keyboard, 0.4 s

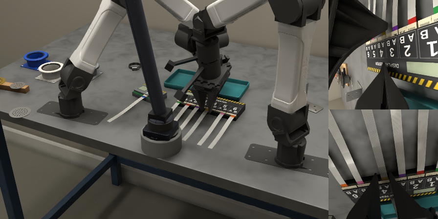R 98 621 1063, 12 97 22, -87 -1 50, 20. L 120 615 1131, 41 52 -75, -25 85 45, 0. Camera 647, -1 50 86, 100 2 0

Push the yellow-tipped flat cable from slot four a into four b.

R> f1 L> f4 w1
